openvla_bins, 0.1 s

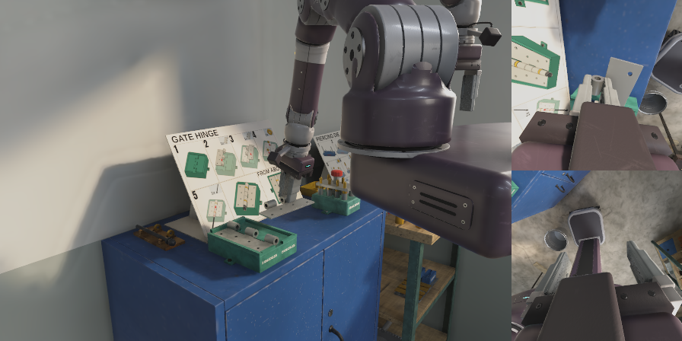R 405 -134 794, 2 97 25, 93 -11 36, 94. L 84 64 996, -11 88 45, 62 42 -66, 19. Base. Camera 418, -2 -97 -25

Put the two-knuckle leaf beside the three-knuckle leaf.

128 128 128 128 128 128 255 120 130 122 127 99 121 1 128 128 128
